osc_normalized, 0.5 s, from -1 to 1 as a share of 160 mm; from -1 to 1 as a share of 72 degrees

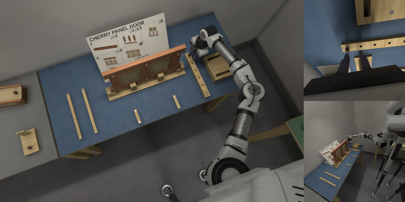R 859 -207 81, 5 16 -99, -99 -8 -6, 30. Base. Camera 371 227 1228, 26 -10 -96, -35 -94 0

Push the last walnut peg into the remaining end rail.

[0.144, -0.004, -0.027, 0.045, 0.043, -0.042, 0.46, 0.000, 0.000, 0.000]
